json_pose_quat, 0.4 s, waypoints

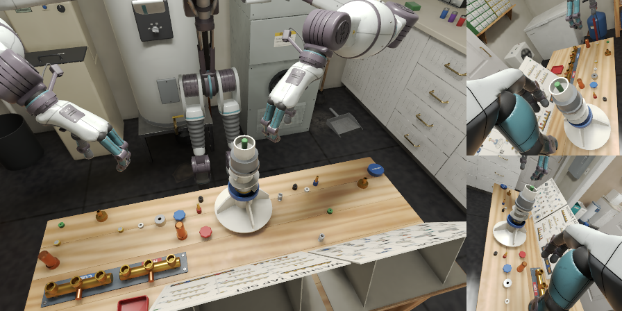R 528 -354 333, 0 1 -100, 53 85 1, 84, tips 21 6 153, 33 110 155, 9 110 154. L 548 108 359, 0 -2 -100, -64 77 -1, 59, tips 22 -17 153, 34 -97 155, 9 -97 154. Camera 1079 -138 835, -68 15 -72, 23 97 -2
{"right": {"position": [0.528, -0.354, 0.333], "rotation": [0.001, -0.274, -0.962, -0.006], "gripper": 0.084, "thumb": [0.021, 0.006, 0.153], "index": [0.033, 0.110, 0.155], "middle": [0.009, 0.110, 0.154]}, "left": {"position": [0.548, 0.108, 0.359], "rotation": [0.006, 0.338, -0.941, 0.008], "gripper": 0.059, "thumb": [0.022, -0.017, 0.153], "index": [0.034, -0.097, 0.155], "middle": [0.009, -0.097, 0.154]}}

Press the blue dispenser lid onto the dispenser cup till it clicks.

{"right": {"position": [0.528, -0.355, 0.333], "rotation": [0.002, -0.274, -0.962, -0.006], "gripper": 0.083, "middle": [0.009, 0.111, 0.154]}, "left": {"position": [0.537, 0.233, 0.286], "rotation": [0.005, 0.485, -0.874, 0.003], "gripper": 0.073, "thumb": [0.022, -0.011, 0.153], "index": [0.034, -0.103, 0.155], "middle": [0.009, -0.103, 0.154]}}
